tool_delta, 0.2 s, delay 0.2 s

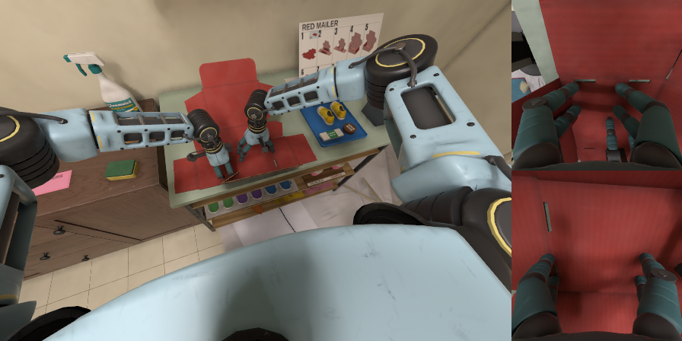R 17 556 398, 0 100 1, -94 0 -33, 112, tips 18 -66 131, 19 66 131, -19 66 131, -19 -66 131. L -95 547 316, 14 99 4, -27 0 96, 49, tips 19 33 131, 19 -33 131, -19 -32 131, -19 32 131. Base. Head -17 61. Camera 570, 3 87 49, 100 -3 0

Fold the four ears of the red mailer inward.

R501498508500501499489t499503502i500493502m500495502r500506502 L522516484500490500501t500501500i500500500m500499500r500500500 B500500500 E501500
